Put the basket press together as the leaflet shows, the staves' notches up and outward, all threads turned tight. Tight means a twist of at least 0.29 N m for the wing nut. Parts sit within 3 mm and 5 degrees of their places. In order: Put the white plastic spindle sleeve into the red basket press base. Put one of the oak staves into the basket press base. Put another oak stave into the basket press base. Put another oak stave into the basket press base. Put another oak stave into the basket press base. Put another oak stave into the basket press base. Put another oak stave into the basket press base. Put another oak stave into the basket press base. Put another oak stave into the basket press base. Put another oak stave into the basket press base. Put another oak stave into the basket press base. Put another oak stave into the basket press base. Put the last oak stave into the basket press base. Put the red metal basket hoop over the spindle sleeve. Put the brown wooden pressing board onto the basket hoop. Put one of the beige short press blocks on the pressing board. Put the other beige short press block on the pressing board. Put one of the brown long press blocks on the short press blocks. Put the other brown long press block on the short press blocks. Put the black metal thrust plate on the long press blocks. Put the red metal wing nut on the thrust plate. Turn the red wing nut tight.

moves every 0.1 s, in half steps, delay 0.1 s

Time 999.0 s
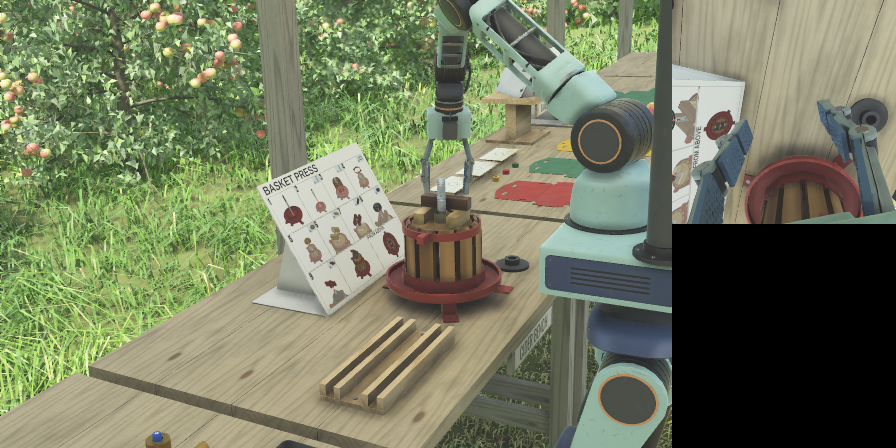C518 R556633720496599510600504500076e557521632

R514538627512468501486
R514540627513468500500
R512544623513468498489e544606579
R510554606511472499500e546616571
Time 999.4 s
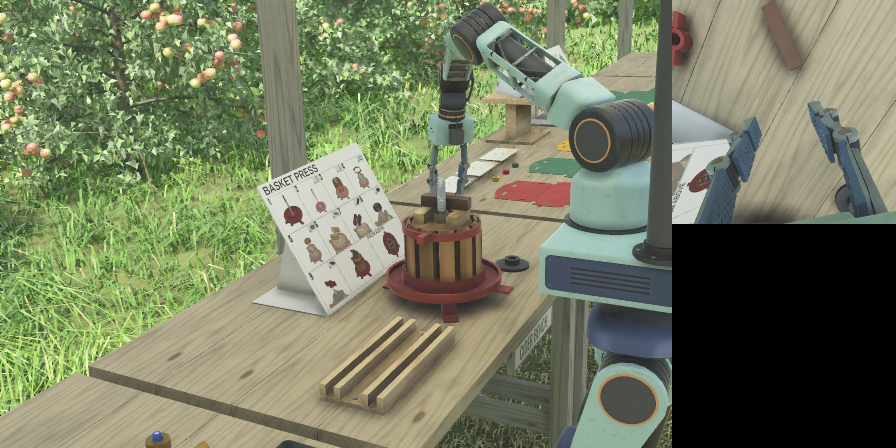C518 R559642747494599515597502525056e566539652

R508566588509476500500
R504564558509484500500
R500552527
R495528507
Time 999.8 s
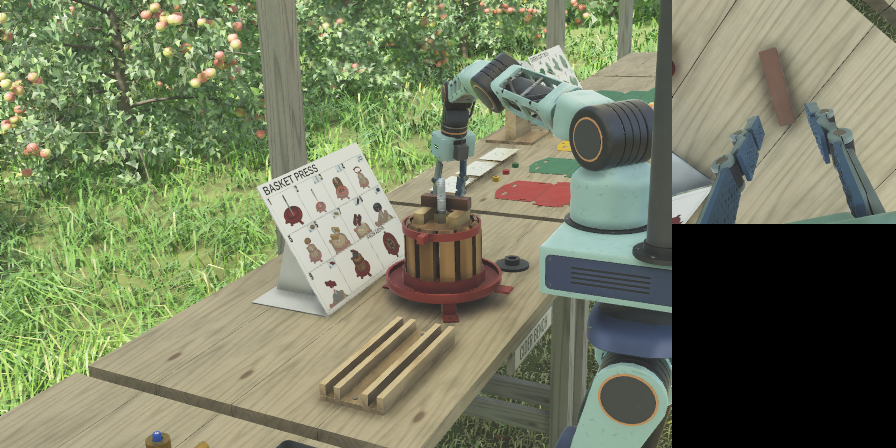C518 R562655763493598518592500539051e577565665

hold
hold
R500500500
hold
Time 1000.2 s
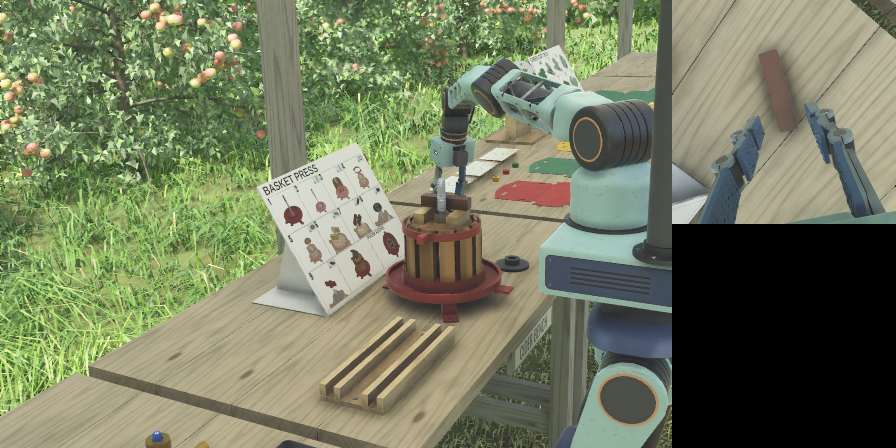C518 R561657764492598519592500539051e577568665

R500508500
R500518500
R500534500500498500500
R499544498
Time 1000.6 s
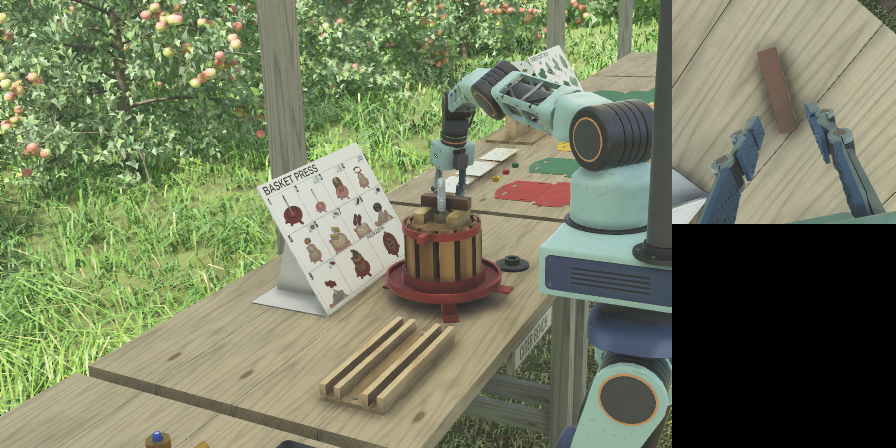C518 R561660763492598519592500539051e577569665

R499542498
R498528501
R500516500
hold
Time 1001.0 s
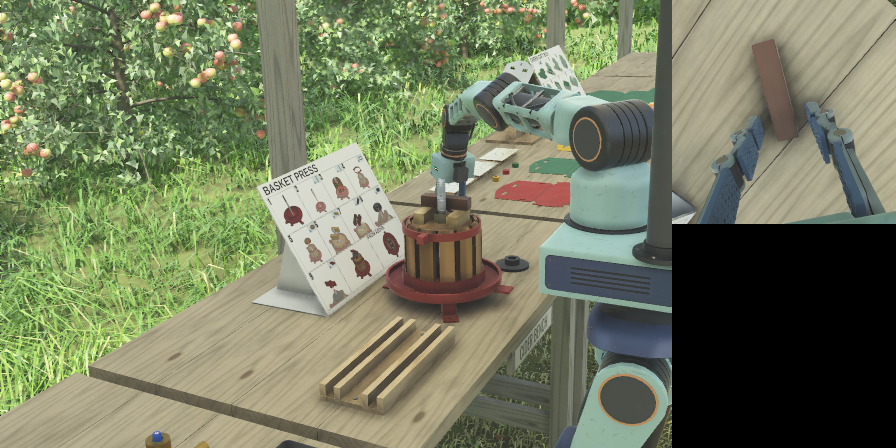C518 R561668763492598519592500540051e578575666

hold
hold
R500500500498500501460
R500500500498500501460
R500500500500500500460
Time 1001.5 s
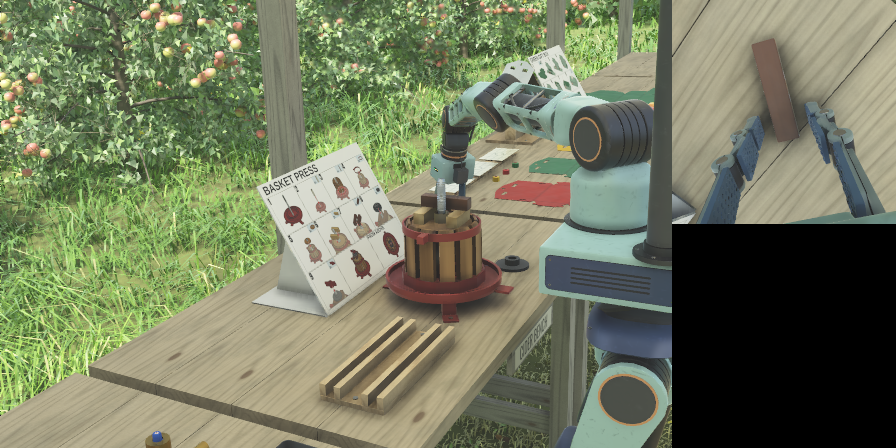C518 R561668763492598519592500540051e579576666

hold
hold
hold
R502502499500500500460
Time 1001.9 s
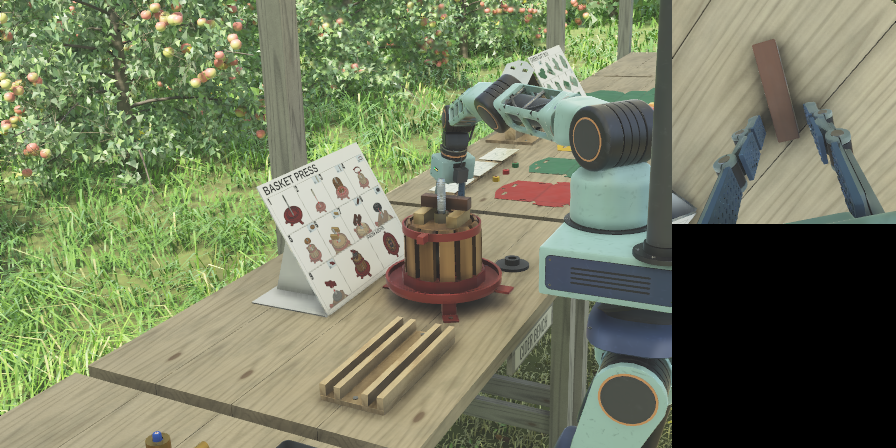C518 R561668763492598519592500540043e579576666

R500500500500500500469
R500500500
hold
hold
